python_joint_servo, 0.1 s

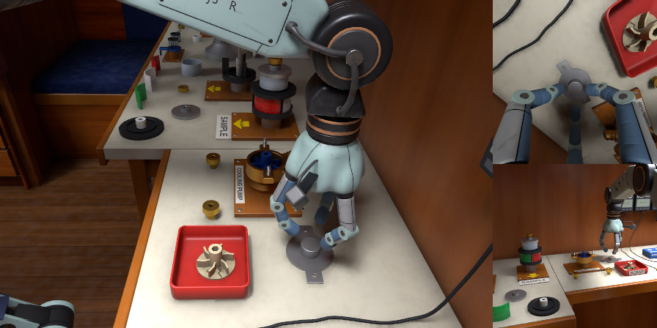R joints 17 49 49 3 72 -125, 615 -191 53, 0 0 -100, -29 96 0, 38, tips 0 -27 146, 23 14 146, -23 14 146. Torso joints 210. Camera 436 -530 410, 19 80 -56, 98 -22 2
arm.servo_j([0.296, 0.856, 0.858, 0.055, 1.261, -2.176])
arm.gripper.move(0.038)
arm.move_thumb(0.000, -0.027, 0.146)
arm.move_index(0.023, 0.014, 0.146)
arm.move_middle(-0.023, 0.014, 0.146)
torso.move(0.210)

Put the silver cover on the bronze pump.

arm.servo_j([0.293, 0.865, 0.868, 0.055, 1.243, -2.183])
arm.move_middle(-0.023, 0.013, 0.146)
